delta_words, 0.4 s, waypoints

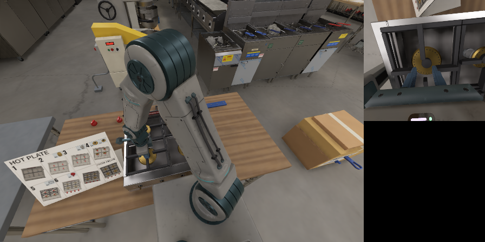R -183 658 310, 1 100 0, -23 1 97, 39. Base. Head -14 52. Camera 849, 0 78 62, 100 0 0

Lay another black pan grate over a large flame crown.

R left 7 down 7 away 6 tipnear 4 tipleft 2 open 14 B500500500 E499500
